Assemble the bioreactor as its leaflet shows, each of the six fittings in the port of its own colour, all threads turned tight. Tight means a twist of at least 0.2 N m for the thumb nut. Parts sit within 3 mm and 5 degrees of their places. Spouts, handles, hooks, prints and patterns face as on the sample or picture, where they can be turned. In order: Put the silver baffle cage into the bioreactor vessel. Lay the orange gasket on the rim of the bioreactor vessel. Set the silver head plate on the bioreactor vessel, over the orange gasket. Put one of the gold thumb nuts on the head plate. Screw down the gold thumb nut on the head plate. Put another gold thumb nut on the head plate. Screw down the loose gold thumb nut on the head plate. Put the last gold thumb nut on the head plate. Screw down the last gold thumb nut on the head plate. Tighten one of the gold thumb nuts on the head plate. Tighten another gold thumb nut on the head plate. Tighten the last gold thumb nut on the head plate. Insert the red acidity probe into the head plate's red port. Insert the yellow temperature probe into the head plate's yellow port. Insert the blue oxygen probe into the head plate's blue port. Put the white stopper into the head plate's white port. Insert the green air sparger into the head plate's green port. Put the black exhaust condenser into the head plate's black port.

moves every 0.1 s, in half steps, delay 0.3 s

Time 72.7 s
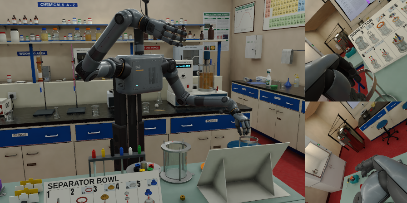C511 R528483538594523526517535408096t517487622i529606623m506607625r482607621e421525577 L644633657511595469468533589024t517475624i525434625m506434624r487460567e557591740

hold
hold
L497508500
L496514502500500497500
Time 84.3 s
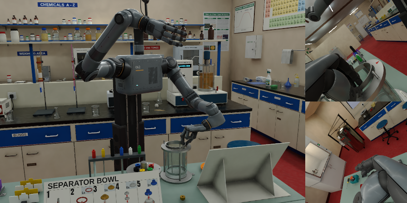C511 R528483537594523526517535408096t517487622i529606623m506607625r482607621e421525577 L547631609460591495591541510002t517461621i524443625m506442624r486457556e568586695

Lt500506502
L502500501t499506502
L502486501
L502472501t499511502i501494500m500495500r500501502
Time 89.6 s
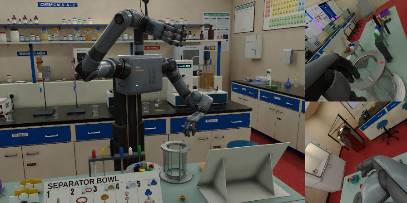C511 R529483538594523526517535408096t517487622i529606623m506607625r482607621e421525577 L557625624487598485564520574042t517482623i526424624m506424624r487460567e562591733

L548554529496462502500
L548558529500462500500
L548558529503462500500
L547562528507464498500
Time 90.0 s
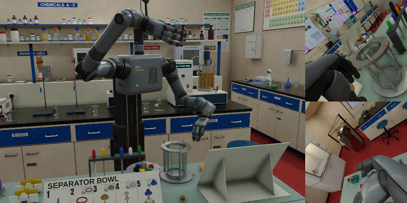C511 R528483538594523526517535408096t517487622i529606623m506607625r482607621e421525577 L568635630488596475541528587042t517483623i526424624m506424624r487460567e552592744

L544564526511464496500
L543564523517466496500
L543566523521468497500e469518475
L543572520524470499500e478518464
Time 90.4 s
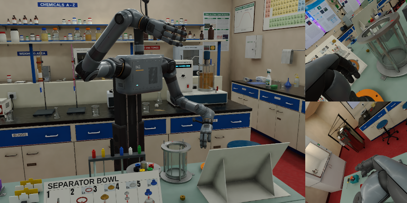C511 R528483538594523526517535408096t517487622i529606623m506607625r482607621e421525577 L579649636496597477516523596042t517483623i526424624m506424624r487460567e545594746

L539574519524474499500e487516459
L528564513521482499500e495512462
L516548506516488500500
L506526502
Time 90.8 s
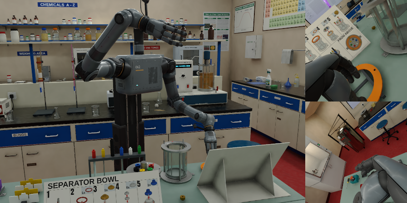C511 R528483538594523526517535408096t517487622i529606623m506607625r482607621e421525577 L588664641500600493494507600042t517483623i526424624m506424624r487460567e540597740

L502508501
hold
hold
L502508501
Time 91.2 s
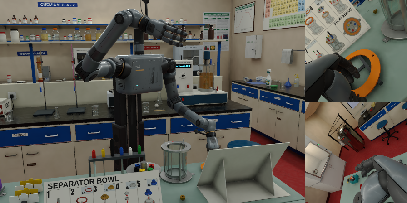C511 R528483537594523526517535408096t517487622i529606623m506607625r482607621e421525577 L590671642500600500489500599042t517483623i526424624m506424624r487460567e540598736

L503518503
L502522501
L502520501
L500510500
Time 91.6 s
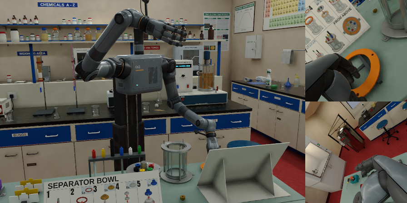C511 R528483538594523526517535408096t517487622i529606623m506607625r482607621e421525577 L591673642500600500489500599042t517483623i526424624m506424624r487460567e540598735

hold
hold
hold
Lt500497500i500502500m500502500
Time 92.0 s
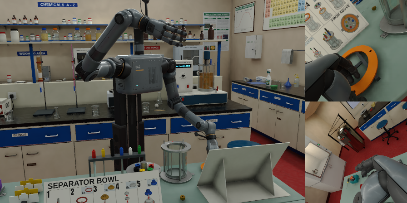C511 R528483538594523526517535408096t517487622i529606623m506607625r482607621e421525577 L591675642500600500489501599042t517483623i526424624m506424624r487460567e541598734

Lt500495500i500504500m500504500
Li500504500m500504500
Lt500496500i500504500m500504500
Lt500497500i500504500m500504500
Lt500497500i500504500m500504500
Lt500497500i500504500m500504500
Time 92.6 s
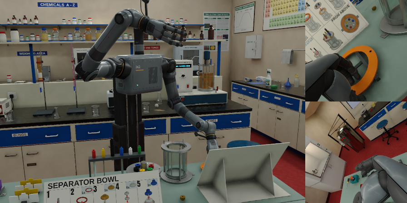C511 R528483538594523526517535408096t517487622i529606623m506607625r482607621e421525577 L591675642500600500489501599033t517478623i526428624m506428624r487460567e541598734

Lt500497500i500504500m500504500
Lt500496500i500504500m500504500
Lt500496500i500504500m500504500
Lt500501500i500499500m500499500
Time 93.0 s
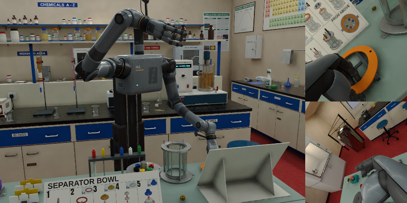C511 R528483538594523526517535408096t517487622i529606623m506607625r482607621e421525577 L591675642500600500489500599026t517475623i525433624m506433624r487460567e541598734

Lt501493498i500503499m500503499r500500499
Lt501484496i499507498m500507497r500500497
Lt502478493i499511497m500510496
Lt502480494r500500497
L500500500t502480494i499511497m500510496r500500497
Lr500500497
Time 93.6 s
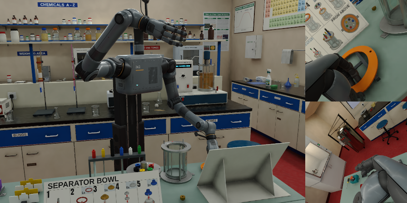C511 R528483538594523526517535408096t517487622i529606623m506607625r482607621e421525577 L591675642500600500489500599020t517472623i525435624m506435624r487460565e541598734

Lr500500497
Lr500500497
L500496500
L500476500r500499498
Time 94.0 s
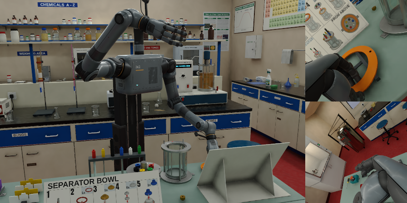C511 R528483538594523526517535408096t517487622i529606623m506607625r482607621e421525577 L591675642500600499489501599019t517471623i525436624m506436624r487459561e541598734

L500450500
L497422500500504500500
L494402501500508500500r500499499
L490392497498510499500
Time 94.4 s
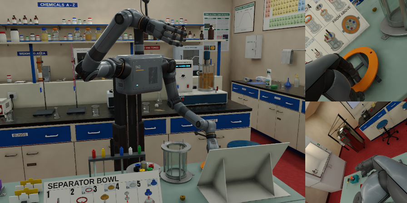C511 R529483537594523526517535408096t517487622i529606623m506607625r482607621e421525577 L591670642500600500489500599019t517471623i525436625m506436624r487459558e540598736

L484392492497512500500e512492517
L473394488499514502500e512494510
L467396486499518502500e517494504
L456400482499520502500
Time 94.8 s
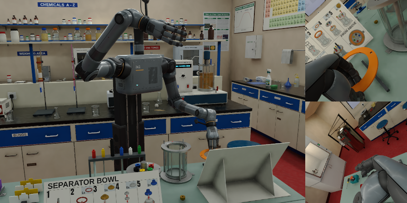C511 R528483538594523526517535408096t517487622i529606623m506607625r482607621e421525577 L588648642501600499496501600019t517471623i525436625m506436624r487458557e542596742

L445406476497522500500
L433418471497524500500
L425428469497526500500
L414444466499528502500
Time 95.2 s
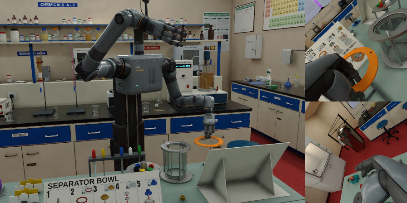C511 R528483538594523526517535408096t517487622i529606623m506607625r482607621e421525577 L579627638501600498510502599019t516471623i525436625m506436624r487458557e546595742

L408458461497530503500
L404478460497530503500e503510461
L404496460496528502500
L414518463497522500500
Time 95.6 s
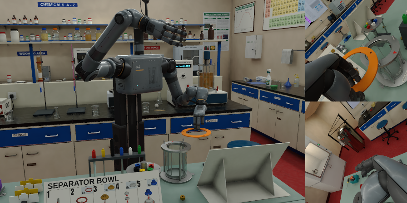C511 R528483538594523526517535408096t517487622i529606623m506607625r482607621e421525577 L561614631500600496530503595019t516471623i525436625m506436624r487458557e550595736

L432534473499516502500
L460540485499510502500
L485538496t504480493i499511496r500499499
L497524500
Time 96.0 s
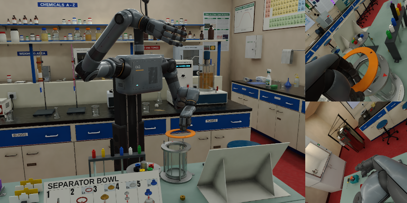C511 R528483537594523526517535408096t517487622i529606623m506607625r482607621e421525577 L542618623499600496546504589019t516471623i525436625m506436624r487458557e549597730

L502508501
hold
hold
L501512498499502502500
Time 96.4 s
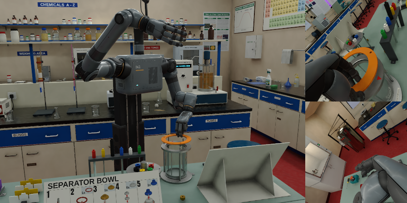C511 R529483538594523526517535408096t517487622i529606623m506607625r482607621e421525577 L541623623498600495548505588019t518471623i525435624m506436624r486457556e548597730

L501522498499504504500
L500516500
Lt502481494i499512496
L500500500
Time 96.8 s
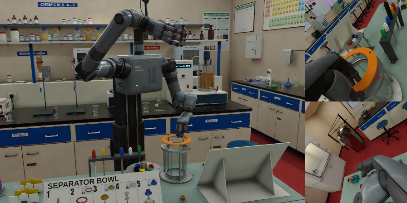C511 R528483537594523526517535408096t517487622i529606623m506607625r482607621e421525577 L541625622497600495549506587019t518471623i525435624m506436624r486457556e548597731

hold
L500500500
L499504502
L499508502
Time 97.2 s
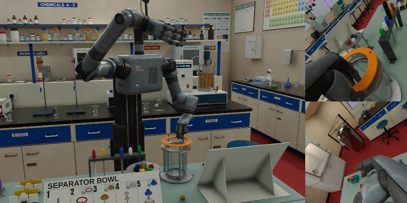C511 R528483538594523526517535408096t517487622i529606623m506607625r482607621e421525577 L541626622496600495549506587019t518471623i525435624m506436624r486457556e548597731

L499508502
L499508502
hold
hold
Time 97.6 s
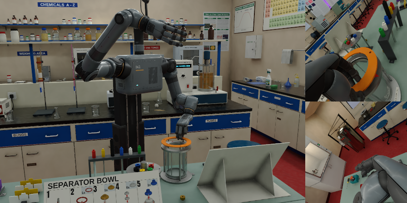C511 R528483538594523526517535408096t517487622i529606623m506607625r482607621e421525577 L541627623496600495549506587019t518471623i525435624m506436624r486457556e548597731

hold
L500508500
L500516500
L500518500
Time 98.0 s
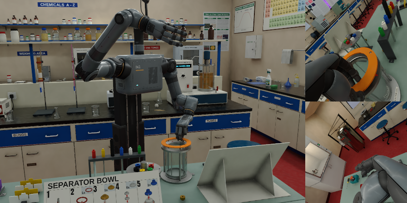C511 R528483537594523526517535408096t517487622i529606623m506607625r482607621e421525577 L541628623496600495549506587019t517471623i525435624m506436624r486457556e548597731

L500516497e491504498
L500510497t501481494
L500502500
hold
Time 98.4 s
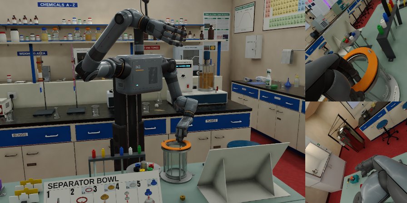C511 R528483538594523526517535408096t517487622i529606623m506607625r482607621e421525577 L541632622496600495549506587019t517471623i525435624m506436624r486457556e547598731

hold
Lt501485496i499509497m500508497
L500498500t500495499i500503499m500503499
Lt500501500i500499500m500499500
Lt500501500i500499500
Lt500501500i500498500m500498500
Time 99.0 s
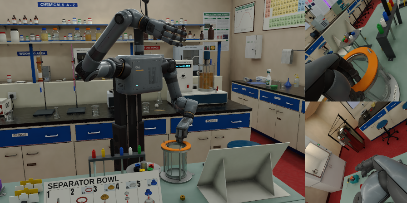C511 R528483538594523526517535408096t517487622i529606623m506607625r482607621e421525577 L541632622496600495549506587019t516471623i525435624m506436624r486457556e546598731

Lt500502500i500498500m500498500
Lt500504500i500496500m500496500
hold
Lm500497500r500502504
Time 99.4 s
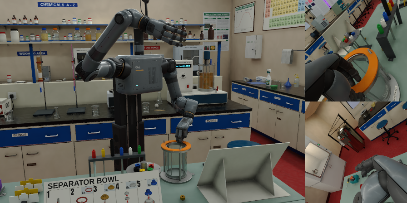C511 R528483538594523526517535408096t517487622i529606623m506607625r482607621e421525577 L540632622496600495549506587024t516474623i525433624m506434624r486457556e546598731

Li500499500m500498500r500501505
Lt501501500i500499500r500501505
Rr500499500 Lr500501506
Rr502480501
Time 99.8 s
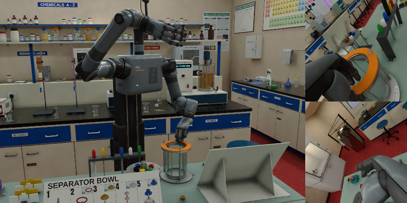C511 R528483538594523526517535408096t517487622i529606623m506607625r482607621e421525577 L541632622496600495549506587031t516477623i526430624m506430624r487458558e546598731

Rr504449488 Lr500501504
Rr505438458
Rr503458448
Rr501485461 Lr500500501
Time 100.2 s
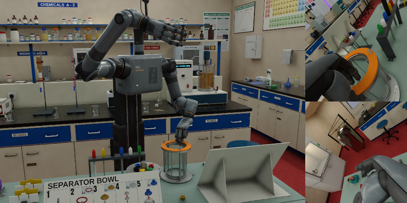C511 R528483538594523526517535408096t517487622i529606623m506607625r483594622e421525577 L541632622496600495549506587032t517478623i526429624m506429624r487459565e546598731

hold
Rr500500495
L500496500
L500476500
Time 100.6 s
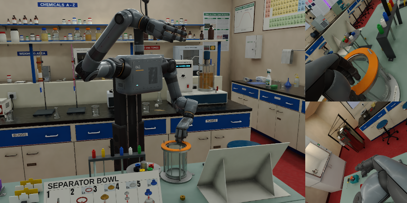C511 R528483538594523526517535408096t517487622i529606623m506607625r487540570e421525577 L541632622496600495549506587032t517478623i526429624m506429624r487460566e546598731

L502456501
L506444502
L513444506
L538446513497502503500
